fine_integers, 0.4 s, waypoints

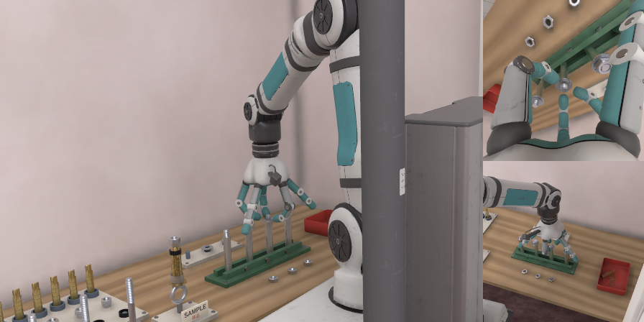R 429 -190 917, 0 0 -100, 100 -7 0, 34, tips 0 -24 132, 111 -36 131, 14 20 132, -15 21 132, -112 -36 130. Camera -417 850 1337, 65 -73 -20, -76 -65 -5
42931,-19017,91730,-22973,-21394,0,3360,0,-2408,13160,11080,-3613,13109,1447,2028,13201,-1479,2065,13229,-11223,-3595,12974

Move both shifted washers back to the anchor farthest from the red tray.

42899,-19000,91571,-22974,-21394,5,2974,0,-2095,13241,11267,-3616,12921,1251,1767,13215,-1267,1783,13207,-11329,-3702,12861
